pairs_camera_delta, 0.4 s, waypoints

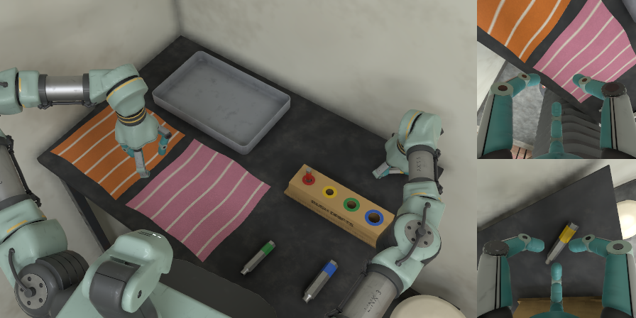R 395 19 1351, 5 34 94, 1 94 -34, 43, tips 0 -29 133, 25 15 133, -26 15 133. L -211 -2 1230, 5 58 81, 84 -47 28, 60, tips 0 38 147, 33 -19 147, -33 -19 147. Base. Camera 1153, -5 -58 -81

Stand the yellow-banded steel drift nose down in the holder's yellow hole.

R: position x=+0 y=+16 z=+16 rotation rx=-1.2 ry=+0.0 rz=+0.1 grip=+1 index index_x=-1 index_y=+0 index_z=+0 middle middle_x=+0 middle_y=+0 middle_z=+0 | L: position x=+0 y=+0 z=+1 rotation rx=-0.4 ry=-0.1 rz=-0.1 grip=+1 thumb thumb_x=+0 thumb_y=+0 thumb_z=+0 index index_x=+0 index_y=+0 index_z=+0 middle middle_x=+0 middle_y=+0 middle_z=+0 | base forward=+0 left=+0 turn_left=+0.0
